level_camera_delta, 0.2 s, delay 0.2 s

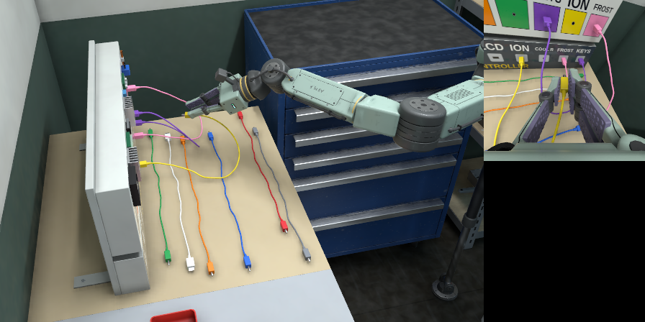R -144 767 1187, -88 46 14, 3 -22 97, 12. Base. Camera 914, -2 62 78, 100 3 0

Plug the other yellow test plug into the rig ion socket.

R431462545494474500488 B500500500
